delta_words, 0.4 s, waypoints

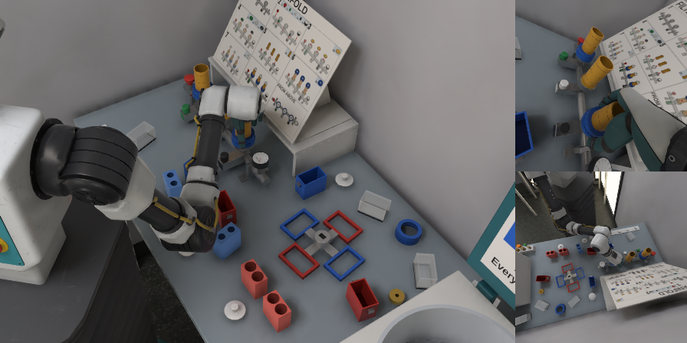R -35 1074 1102, 1 100 -1, 4 1 100, 63, tips 15 8 125, 21 86 126, 4 86 126, -12 87 122, -28 88 109. Base. Camera 1186, 0 74 67, 100 0 0

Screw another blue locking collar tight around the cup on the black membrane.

R away 1 ccw 52 tipleft 1 close 1t500499500i500500500m500500500r500500500l500500500 B500500500
